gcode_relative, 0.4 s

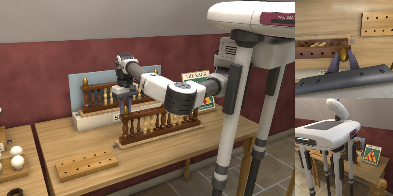R 541 311 178, 0 0 -100, 1 100 0, 26. Base. Camera -283 897 635, 70 -61 -36, -65 -76 3

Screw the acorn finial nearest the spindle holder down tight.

G91 G1 X-0.1 Y0.0 Z0.0 A-0.2 B-0.4 C0.0 S41.2
